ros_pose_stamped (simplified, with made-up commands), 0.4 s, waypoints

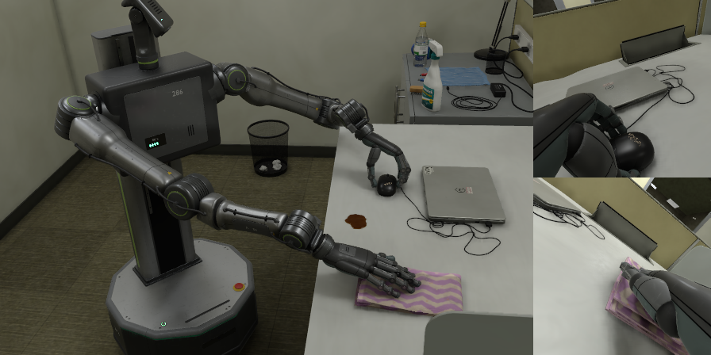R 874 158 716, 21 18 -96, 73 63 27, 32, tips 66 123 89, 31 167 120, 5 180 124, -20 167 122, -43 137 112. L 594 506 776, 30 -24 -93, -73 -68 -6, 57, tips 18 -17 148, 25 -91 149, 5 -94 149, -15 -94 145, -33 -94 130. Camera 1621 -595 1639, -74 47 -49, 57 82 -6
right_pose: {position: {x: 0.8743, y: 0.1581, z: 0.7162}, orientation: {x: 0.412, y: 0.901, z: 0.124, w: 0.057}}
right_gripper: {position: 0.0320}
right_thumb: {thumb_x: 0.0659, thumb_y: 0.1234, thumb_z: 0.0889}
right_index: {index_x: 0.0309, index_y: 0.1666, index_z: 0.1202}
right_middle: {middle_x: 0.0054, middle_y: 0.1799, middle_z: 0.1239}
right_ring: {ring_x: -0.0198, ring_y: 0.1667, ring_z: 0.1216}
right_little: {little_x: -0.0432, little_y: 0.1366, little_z: 0.1122}
left_pose: {position: {x: 0.5935, y: 0.5059, z: 0.7759}, orientation: {x: 0.898, y: -0.394, z: 0.187, w: 0.050}}
left_gripper: {position: 0.0574}
left_thumb: {thumb_x: 0.0182, thumb_y: -0.0173, thumb_z: 0.1479}
left_index: {index_x: 0.0248, index_y: -0.0913, index_z: 0.1490}
left_middle: {middle_x: 0.0050, middle_y: -0.0936, middle_z: 0.1492}
left_ring: {ring_x: -0.0147, ring_y: -0.0942, ring_z: 0.1446}
left_little: {little_x: -0.0329, little_y: -0.0945, little_z: 0.1303}

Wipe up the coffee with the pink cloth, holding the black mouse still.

right_pose: {position: {x: 0.8738, y: 0.1577, z: 0.7153}, orientation: {x: 0.413, y: 0.901, z: 0.120, w: 0.054}}
right_gripper: {position: 0.0314}
right_thumb: {thumb_x: 0.0662, thumb_y: 0.1234, thumb_z: 0.0888}
right_index: {index_x: 0.0310, index_y: 0.1667, index_z: 0.1203}
right_middle: {middle_x: 0.0053, middle_y: 0.1792, middle_z: 0.1246}
right_ring: {ring_x: -0.0198, ring_y: 0.1659, ring_z: 0.1224}
right_little: {little_x: -0.0436, little_y: 0.1378, little_z: 0.1111}
left_pose: {position: {x: 0.5937, y: 0.5059, z: 0.7757}, orientation: {x: 0.898, y: -0.394, z: 0.187, w: 0.051}}
left_gripper: {position: 0.0408}
left_thumb: {thumb_x: 0.0182, thumb_y: -0.0258, thumb_z: 0.1470}
left_index: {index_x: 0.0248, index_y: -0.0872, index_z: 0.1481}
left_middle: {middle_x: 0.0048, middle_y: -0.0913, middle_z: 0.1484}
left_ring: {ring_x: -0.0147, ring_y: -0.0905, ring_z: 0.1447}
left_little: {little_x: -0.0329, little_y: -0.0905, little_z: 0.1303}
